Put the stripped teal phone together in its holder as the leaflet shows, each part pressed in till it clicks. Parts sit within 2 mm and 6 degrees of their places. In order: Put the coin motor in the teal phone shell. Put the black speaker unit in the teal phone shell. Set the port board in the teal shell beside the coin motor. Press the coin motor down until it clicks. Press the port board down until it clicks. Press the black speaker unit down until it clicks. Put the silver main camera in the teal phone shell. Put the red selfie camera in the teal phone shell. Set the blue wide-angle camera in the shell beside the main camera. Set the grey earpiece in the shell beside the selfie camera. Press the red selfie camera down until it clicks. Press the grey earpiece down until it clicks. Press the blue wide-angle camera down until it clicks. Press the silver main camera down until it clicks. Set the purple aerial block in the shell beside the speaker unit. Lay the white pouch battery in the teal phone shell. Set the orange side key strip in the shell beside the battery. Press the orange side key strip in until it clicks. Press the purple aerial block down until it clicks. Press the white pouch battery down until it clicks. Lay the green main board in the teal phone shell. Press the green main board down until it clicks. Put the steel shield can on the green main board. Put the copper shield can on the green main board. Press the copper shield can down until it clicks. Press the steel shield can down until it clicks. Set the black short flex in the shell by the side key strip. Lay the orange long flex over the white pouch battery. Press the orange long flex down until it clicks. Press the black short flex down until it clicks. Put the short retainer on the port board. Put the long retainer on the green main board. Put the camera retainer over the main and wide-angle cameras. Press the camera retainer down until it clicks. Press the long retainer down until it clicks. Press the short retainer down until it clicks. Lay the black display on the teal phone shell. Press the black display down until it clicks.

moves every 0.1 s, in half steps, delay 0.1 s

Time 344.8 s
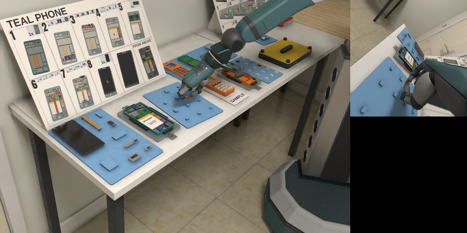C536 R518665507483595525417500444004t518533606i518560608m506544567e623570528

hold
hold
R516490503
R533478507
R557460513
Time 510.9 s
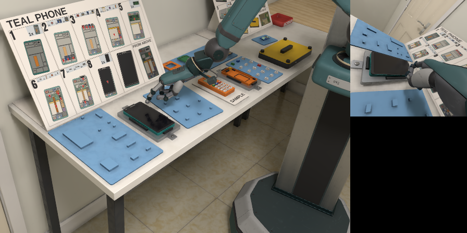C536 R500669502484599499401484495000t533578594i529610621m505540564e583547510

hold
R501502493
R502504478500496497500
R504508467501494496500
R506510461501492496500
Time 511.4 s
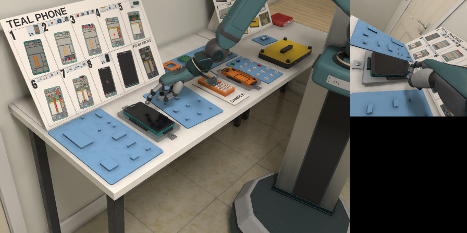C536 R500670500485599499401485494000t533578594i529610621m505540564e583547509

R506510464500492497500
R504510470500494497500
R502510481
R501510493
R501512498
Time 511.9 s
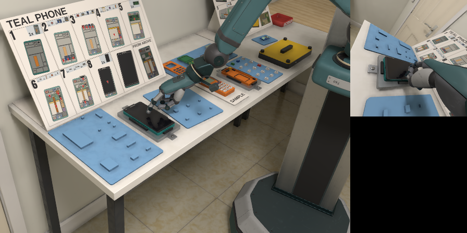C536 R501672493488599499401488489000t533578594i529610621m505540564e582549506

R504520501
R506528499
R507530501i500499501
R507534501
R506538502i500496502
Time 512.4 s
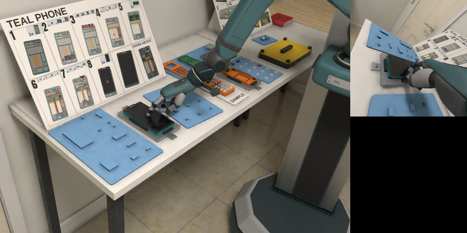C536 R502675493485599498402485489000t533578594i529615619m505540564e580551505

R506542502
R505542504i501491504
R502540504
Ri502486506
R496524505i502484507
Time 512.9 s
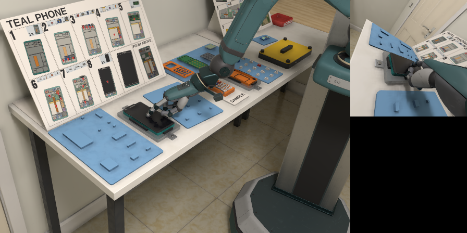C536 R503678492480598497403480490000t533578594i528622615m505540564e579553505

R492508504i502483508
R489492504i502481508
R490480502i502482507
R493474502i501482506
R499470502i500485504
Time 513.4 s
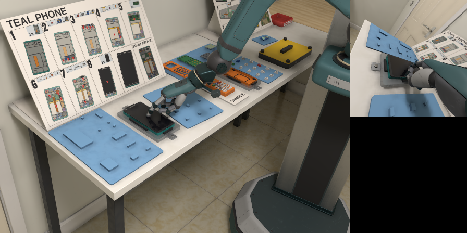C536 R502675492484599497402484490000t533578594i530611621m505540564e581551505

R499476502i499491502
R499486502i499507498
Ri499511497
R500500500i499512497
hold
